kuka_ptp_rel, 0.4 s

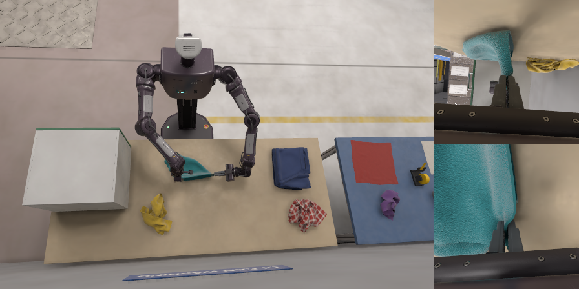R joints 80 4 -126 55 -53 12 58, 552 -69 874, 0 1 -100, 100 -1 0, 5. L joints 60 35 -109 41 -7 72 -136, 555 186 921, -2 -93 -37, 100 -2 0, 2. Torso joints 881. Base. Camera 952 -15 2686, -32 12 -94, 5 99 10

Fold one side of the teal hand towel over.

R: PTP_REL {A1 -3.86, A2 -5.67, A3 -2.77, A4 -12.42, A5 0.52, A6 4.84, A7 -3.32}
R: GRIP(0.0)
L: PTP_REL {A1 -3.69, A2 -10.16, A3 1.04, A4 -18.45, A5 1.60, A6 7.78, A7 1.52}
L: GRIP(0.3)
SET_torso({t1 -2.2})
